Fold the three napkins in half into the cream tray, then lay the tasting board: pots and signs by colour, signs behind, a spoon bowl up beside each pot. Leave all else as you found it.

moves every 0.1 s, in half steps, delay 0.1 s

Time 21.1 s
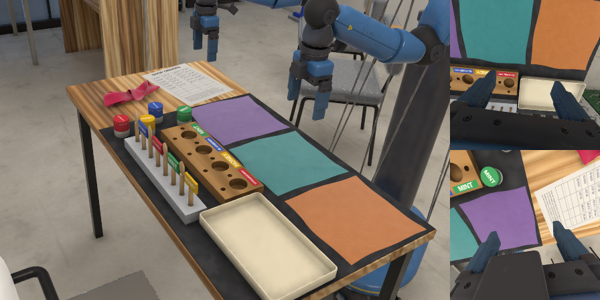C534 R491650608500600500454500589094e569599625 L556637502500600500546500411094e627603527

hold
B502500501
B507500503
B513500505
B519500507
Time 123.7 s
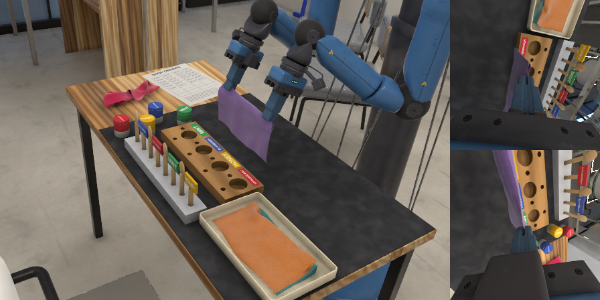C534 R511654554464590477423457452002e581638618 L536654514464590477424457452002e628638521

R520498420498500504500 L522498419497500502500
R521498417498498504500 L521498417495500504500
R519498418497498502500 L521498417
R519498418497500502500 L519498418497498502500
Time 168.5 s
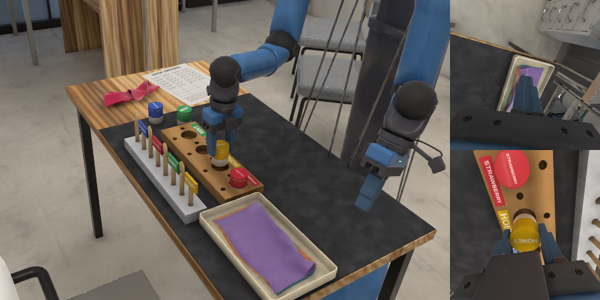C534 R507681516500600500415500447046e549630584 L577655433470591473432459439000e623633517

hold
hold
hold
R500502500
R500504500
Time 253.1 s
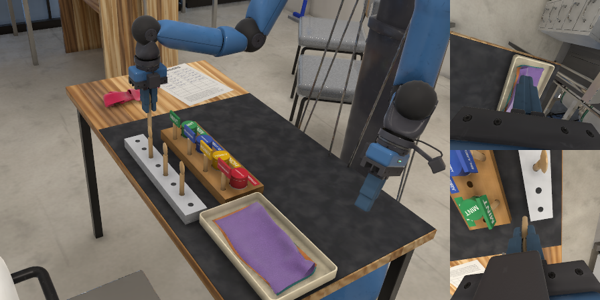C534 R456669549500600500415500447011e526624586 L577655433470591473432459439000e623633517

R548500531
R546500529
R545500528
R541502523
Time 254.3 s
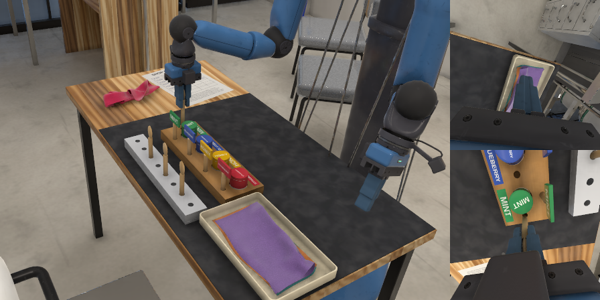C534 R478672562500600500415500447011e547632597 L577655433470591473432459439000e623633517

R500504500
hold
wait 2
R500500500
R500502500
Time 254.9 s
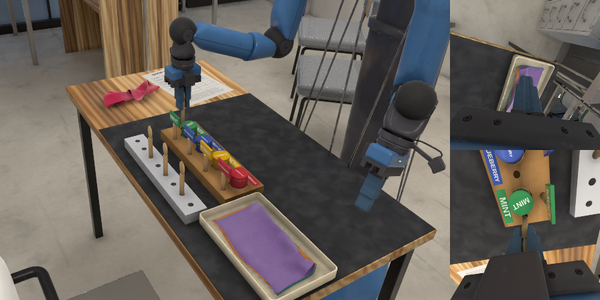C534 R478673562500600500415500447011e547632597 L577655433470591473432459439000e623633517

R498506501
R498508501
R500508500
R501508502
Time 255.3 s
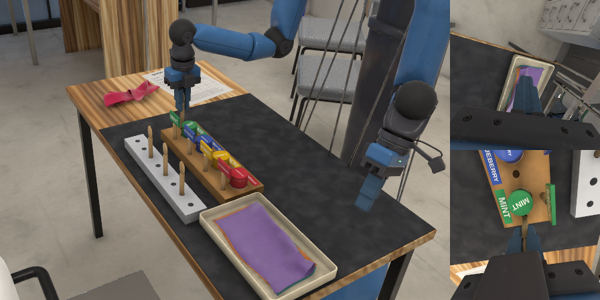C534 R477675562500600500415500447011e547632597 L577655433470591473432459439000e623633517

R501506502
R500506500
R500508500
R500510500
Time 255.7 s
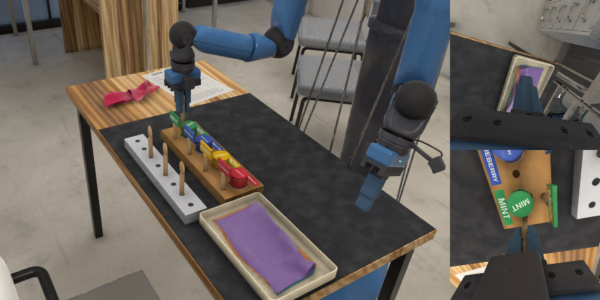C534 R478676562500600500415500447011e548632597 L578655433470591473432459439000e623633517

R500508500
R500508500
R500508500
R501508502
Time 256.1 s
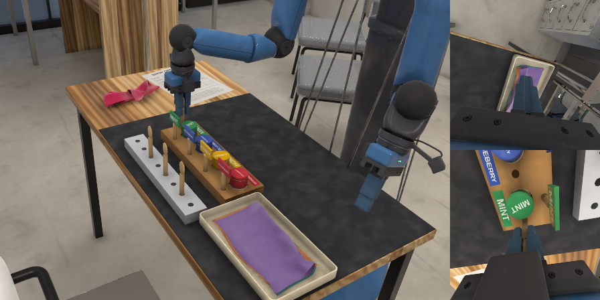C534 R477678562500600500415500447011e548632598 L577655433470591473432459439000e623633517

R501508502
R500508500
R500506500
R500506500
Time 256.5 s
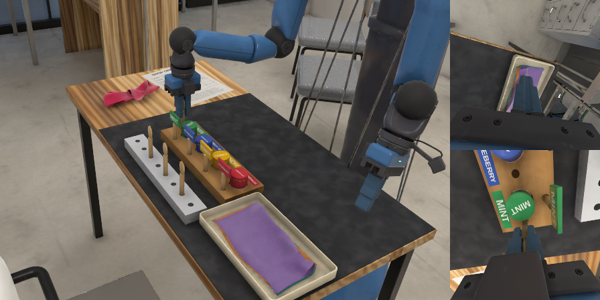C534 R478680562500600500415500447011e548632598 L577655433470591473432459439000e623633517

R500506500
hold
R500500500
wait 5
R500500500500500500516
hold
hold
hold
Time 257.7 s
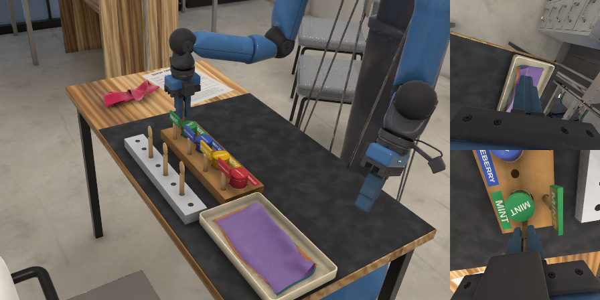C534 R478681562500600500415500447011e548632598 L577655433470591473432459439000e623633517

hold
hold
hold
hold
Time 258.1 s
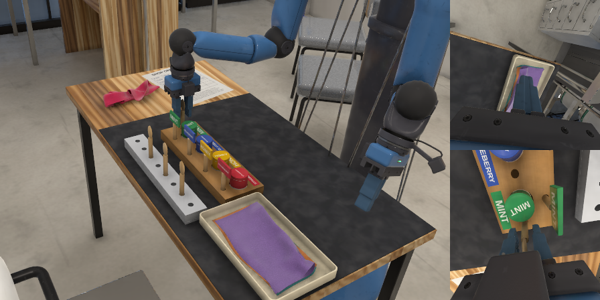C534 R477681562500600500415500447027e548632598 L577655433470591473432459439000e623633517

hold
hold
R500496500
R500494500
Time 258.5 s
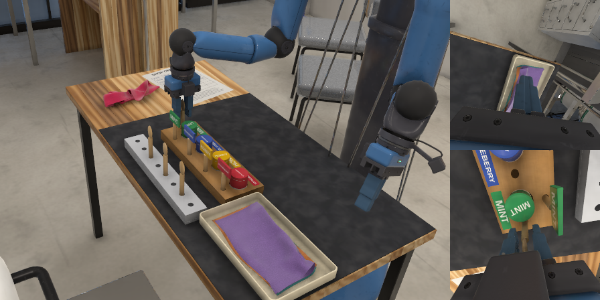C534 R477681562500600500415500447027e548632598 L577655433470591473432459439000e623633517

R502488499
R502482499
R502478496
R507474492
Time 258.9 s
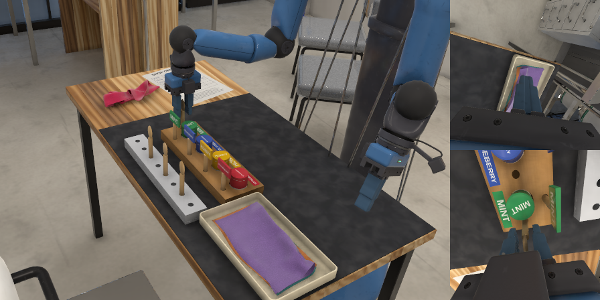C534 R478679562500600500415500447027e548632598 L577655433470591473432459439000e623633517

R512470483
R516468475
R518472471
R517476466
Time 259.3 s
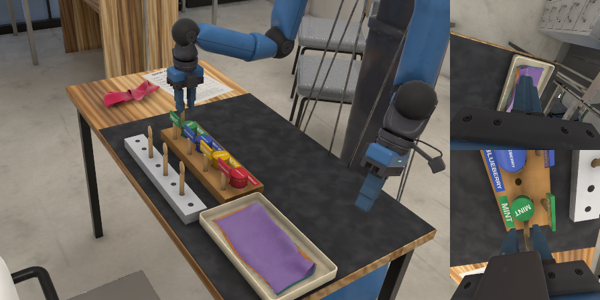C534 R480672558500600500415500447027e548632597 L577655433470591473432459439000e623633517

R509482460
R497488454
R484492448
R476492445
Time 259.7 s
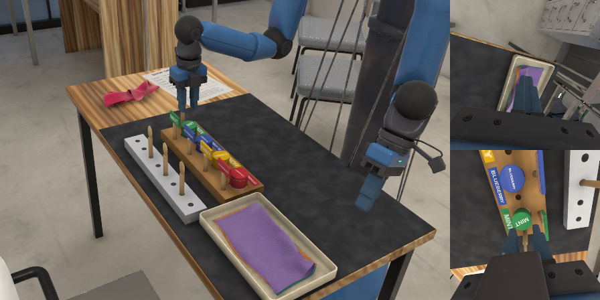C534 R482668550500600500415500447027e545631593 L578655433470591473432459439000e623633517

R471490444498500501500
R468488444
R464486445
R460486447
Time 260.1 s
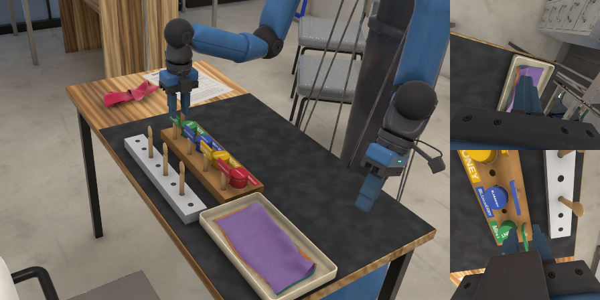C534 R476666537500600500415500447027e537628585 L577655433470591473432459439000e623633517

R459490456
R459494464
R461496470
R463498476
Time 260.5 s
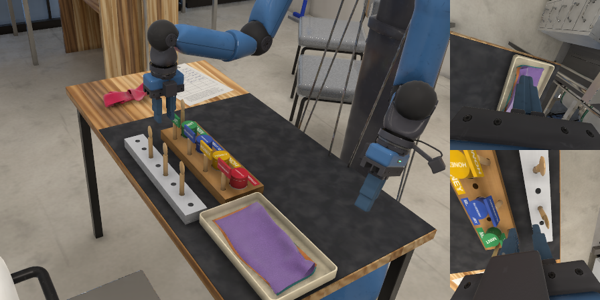C534 R467664527500600500415500447027e527622576 L577655433470591473432459439000e623633517

R471500482
R480500488
R487500493
R492500496
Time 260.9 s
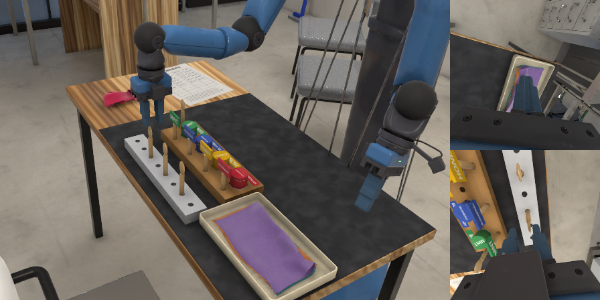C534 R460664522500600500415500447027e522618572 L577655433470591473432459439000e623633517

hold
hold
R500500500
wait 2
R500502500
R500506500
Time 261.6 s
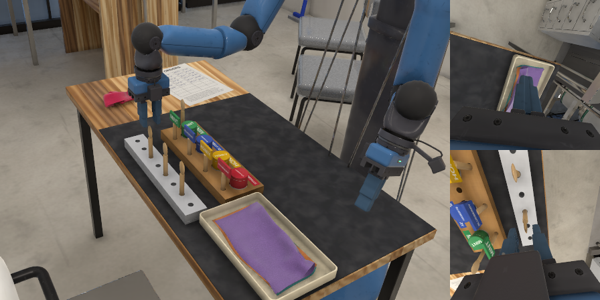C534 R459665522500600500415500447027e521617572 L577655433470591473432459439000e623633517

R500512500
R500516500
R500520500
R500522500
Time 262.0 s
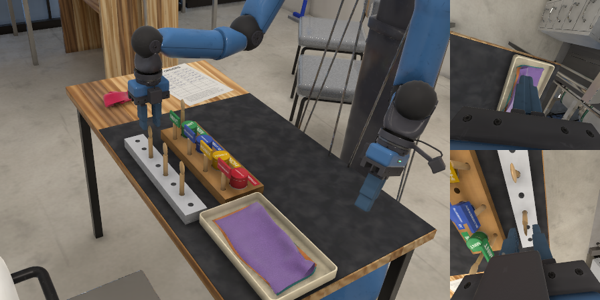C534 R459667522500600500415500447027e521617572 L577655433470591473432459439000e623633517

R501524502
R500524500
R500524500
R500522500
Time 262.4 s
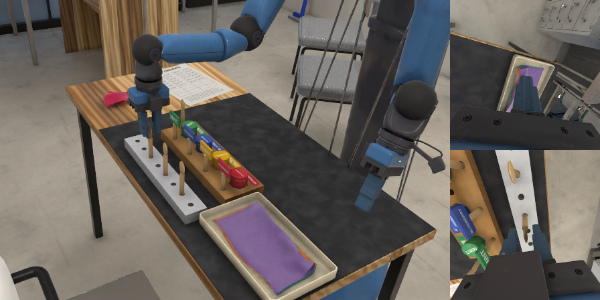C534 R459672522500600500415500447027e521617572 L577655433470591473432459439000e623633517

R500522500
R500522500
R500522500
R500520500
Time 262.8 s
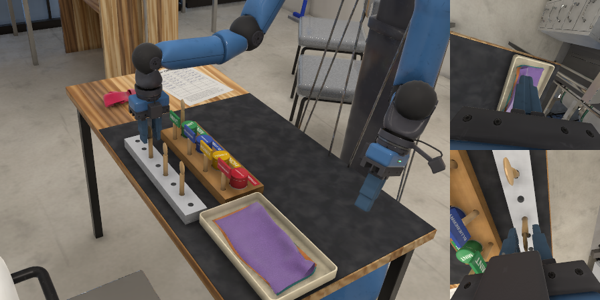C534 R459678522500600500415500447027e521617572 L577655433470591473432459439000e623633517

R500512500
R500506500
hold
R501502502502500499500
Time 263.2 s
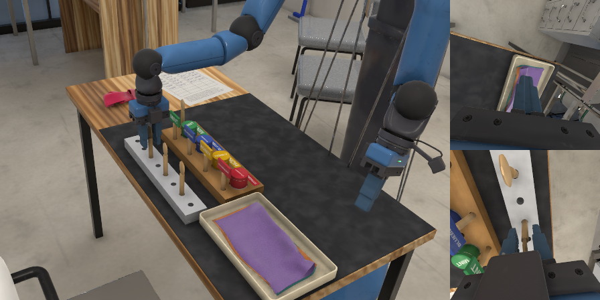C534 R459681522500600500415500447027e521617572 L577655433470591473432459439000e623633517

hold
hold
R500498500500500500495
hold
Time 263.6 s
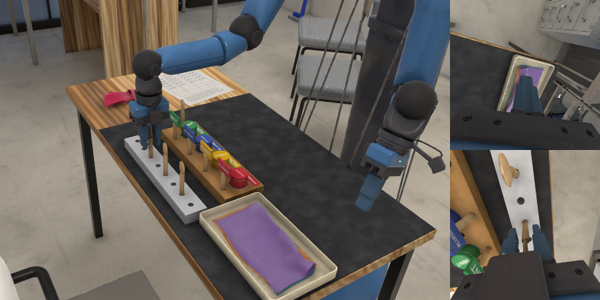C534 R459681522500600501415500447027e521617572 L577655433470591473432459439000e623633517

hold
R500498500500500500495
hold
R500500500500500500495
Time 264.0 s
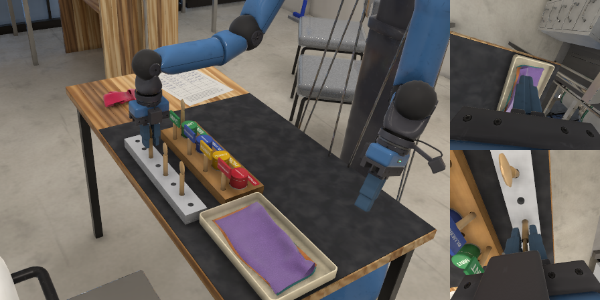C534 R459681522500600501415500447017e521617572 L577655433470591473432459439000e623633517

hold
R500500500500500500497
hold
R500500500498500501497
R500500500498500501497
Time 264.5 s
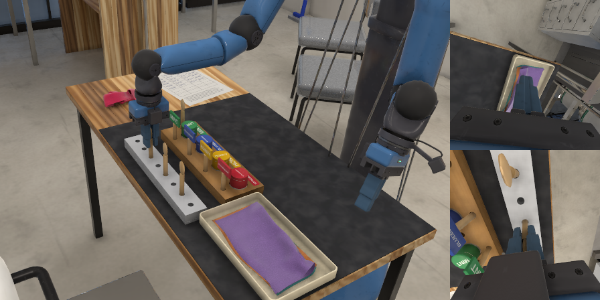C534 R459681522500600500415500447011e521617571 L577655433470591473432459439000e623633517

R500500500500500500497
hold
hold
R500498500
R500496500
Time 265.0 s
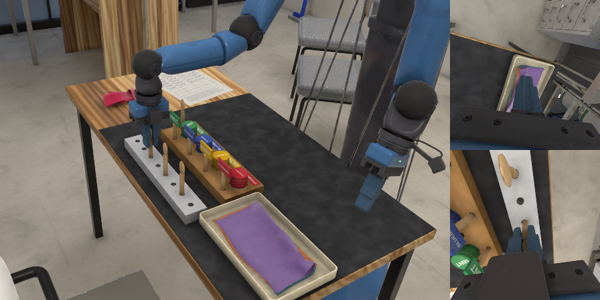C534 R459681522500600500415500447011e521617572 L577655433470591473432459439000e623633517

R500492500
R501488502
R501484502
R500482500
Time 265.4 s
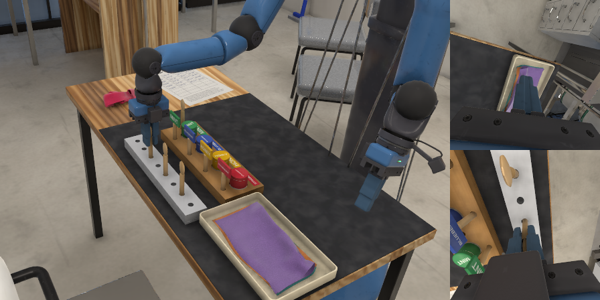C534 R459680522500600500415500447011e521617572 L577655433470591473432459439000e623633517

R500480500
R500478500
R502478503
R507478505
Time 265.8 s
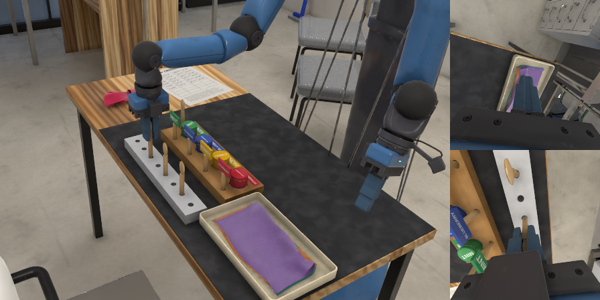C534 R459675522500600500415500447011e521617572 L577655433470591473432459439000e623633517

R514478512
R525480518
R531484526
R535490531
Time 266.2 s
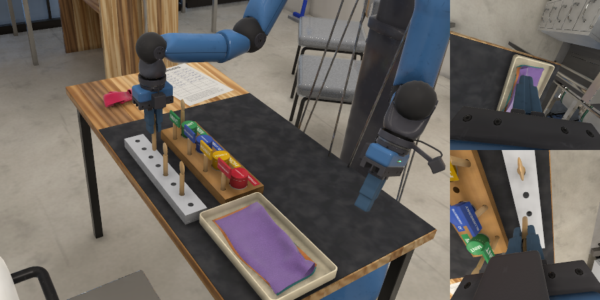C534 R462670524500600500415500447011e524620574 L577655433470591473432459439000e623633517

R537494534
R541496536
R546498535
R546500532
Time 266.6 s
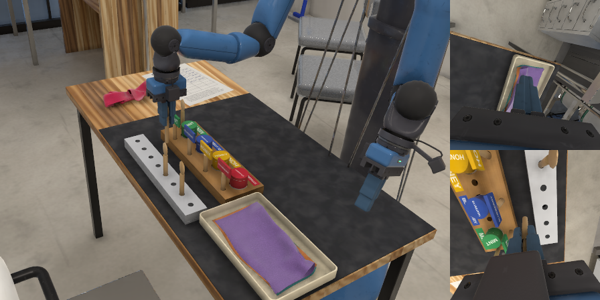C534 R470669532499600500415500447011e532625581 L577655433470591473432459439000e623633517

R546500529
R545500528
R543502525
R539502520
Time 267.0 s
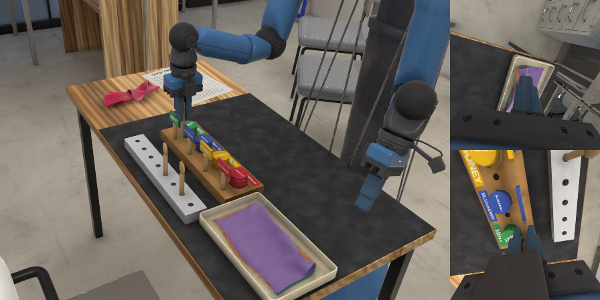C534 R481669539500600500415500447011e541629588 L577655433470591473432459439000e623633517

R535506515
R529510510
R518512506
R508512504
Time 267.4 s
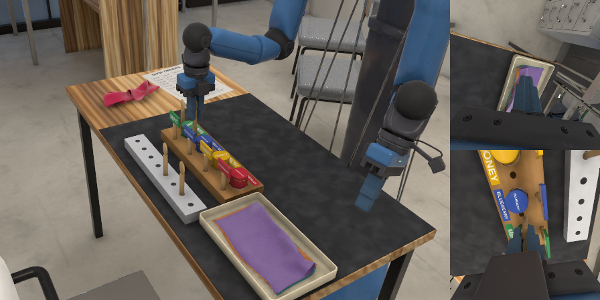C534 R488670542500600500415500447011e547631592 L577655433470591473432459439000e623633517

R504514502500502497500
R501512502
R498508501500500500500
hold
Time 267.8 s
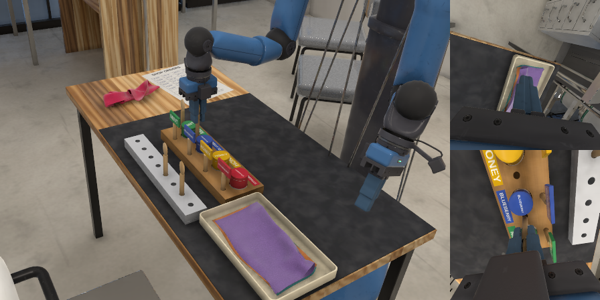C534 R490673543501600500415501447011e548632593 L577655433470591473432459439000e623633517

hold
hold
R500502500
R501504502
R501504502
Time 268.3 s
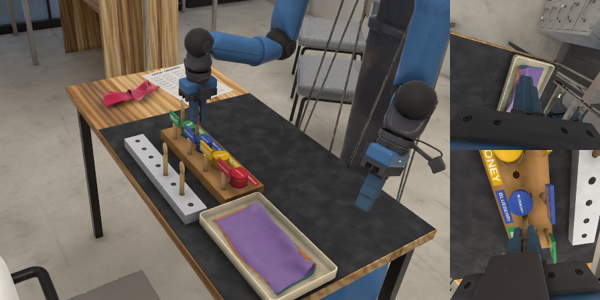C534 R489674543500600500415501447011e549632593 L577655433470591473432459439000e623633517

R500506500
R500508500
R500508500
R500506500
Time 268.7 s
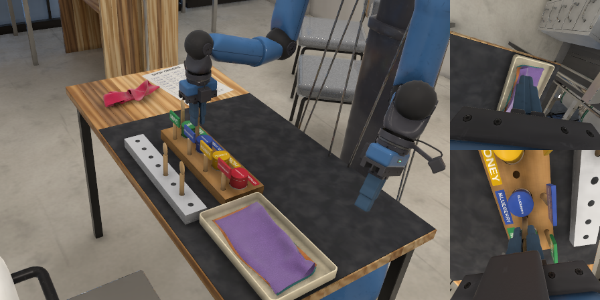C534 R490675543501600500415501447011e549632594 L577655433470591473432459439000e623633517

R500506500
R500508500
R500508500
R501508502
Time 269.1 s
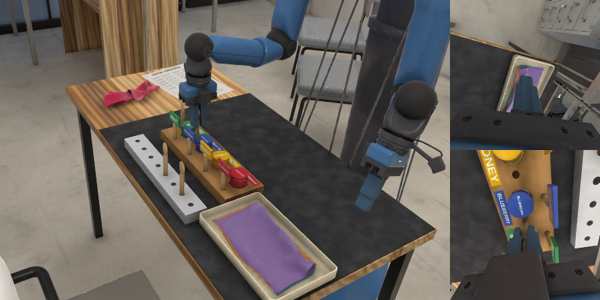C534 R490677543501600500415501447011e549632594 L577655433470591473432459439000e623633517

R500508500
R500508500
R500506500
R500508500
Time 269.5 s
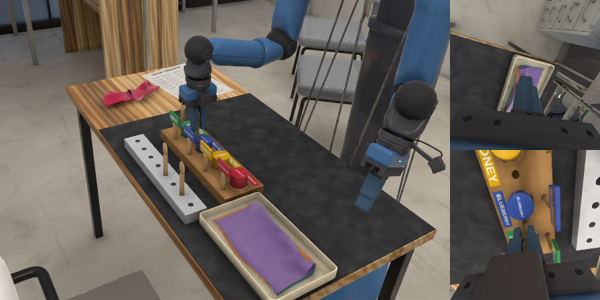C534 R490679543501600500415501447011e549632594 L577655433470591473432459439000e623633517

R500508500
R501508502
R500508500
R500506500
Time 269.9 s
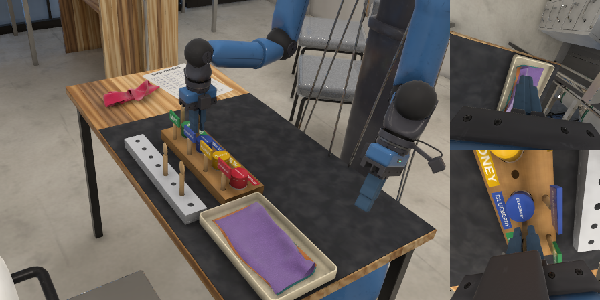C534 R490681543501600500415501447011e550632594 L577655433470591473432459439000e623633517

R500500500
hold
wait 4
R500500500500500500516
hold
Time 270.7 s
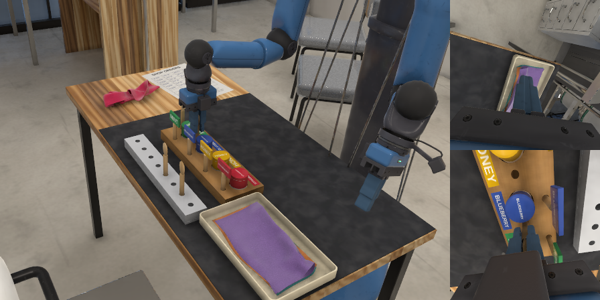C534 R490681543501600500415501447011e550632594 L577655433470591473432459439000e623633517

hold
hold
hold
hold
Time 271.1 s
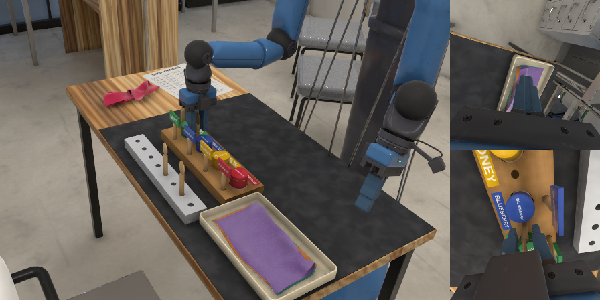C534 R490681543501600500415501447027e550632594 L577655433470591473432459439000e623633517

hold
hold
R500496500
R500494500
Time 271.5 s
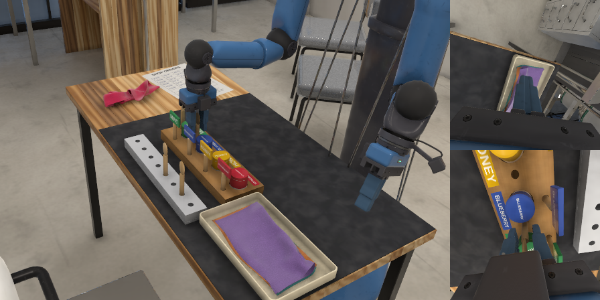C534 R490681543501600500415501447027e550632594 L577655433470591473432459439000e623633517

R502488499498500501500
R502482499
R503478498
R504474492
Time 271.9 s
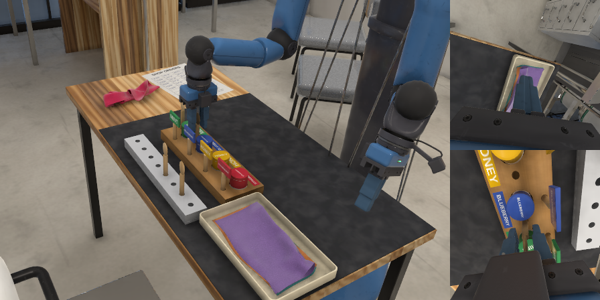C534 R490678543500600500415500447027e550632594 L577655433470591473432459439000e623633517

R510470484
R517468476
R519472469
R518476465
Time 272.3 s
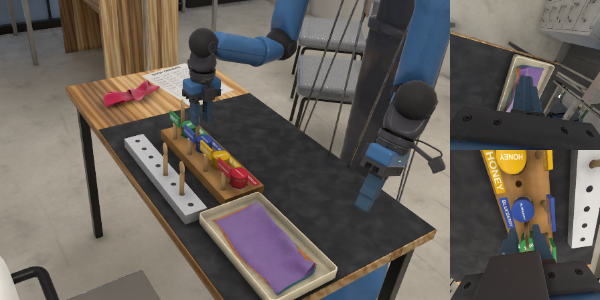C534 R493671539500600500415500447027e549632593 L577655433470591473432459439000e623633517

R509484460
R497488454
R484490448
R476492445
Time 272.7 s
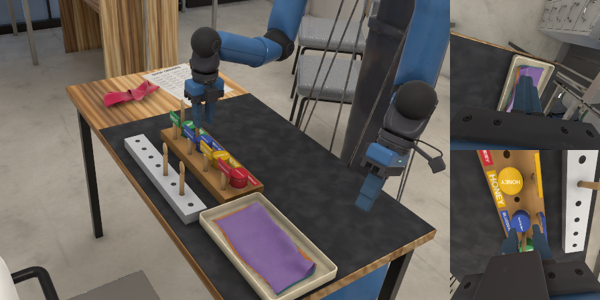C534 R493668529500600500415500447027e546630587 L578655433470591473432459439000e623633517

R472490443
R468486444
R464486445
R460486447
